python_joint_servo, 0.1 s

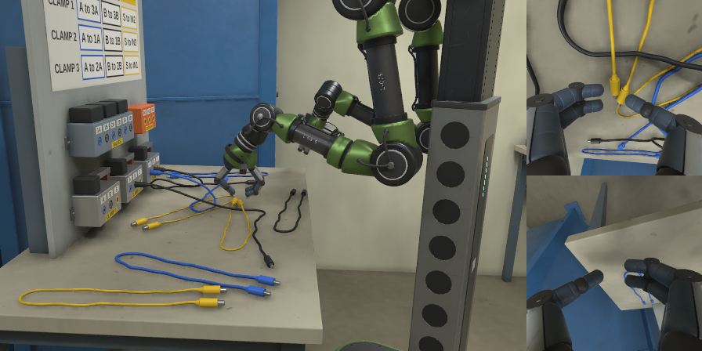R joints -17 -16 132 -39 -91 -94, 432 -184 82, 36 13 -92, -34 94 0, 26, tips 0 -22 129, 12 21 131, -12 21 131. L joints 4 -21 130 -13 -69 -143, 402 242 33, 12 -17 -98, 81 59 0, 26, tips 0 22 129, 12 -21 130, -12 -21 130. Torso joints 650. Base. Camera -321 1254 405, 52 -82 -25, -84 -54 1
right.servo_j([-0.291, -0.280, 2.305, -0.674, -1.584, -1.646])
right.gripper.move(0.026)
right.move_thumb(0.000, -0.022, 0.129)
right.move_index(0.012, 0.021, 0.131)
right.move_middle(-0.012, 0.021, 0.131)
left.servo_j([0.069, -0.365, 2.261, -0.224, -1.208, -2.501])
left.gripper.move(0.026)
left.move_thumb(0.000, 0.022, 0.129)
left.move_index(0.012, -0.021, 0.130)
left.move_middle(-0.012, -0.021, 0.130)
torso.move(0.650)
base.move(0.000, 0.000, 0.000)

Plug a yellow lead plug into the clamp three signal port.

left.servo_j([0.049, -0.366, 2.256, -0.265, -1.226, -2.451])
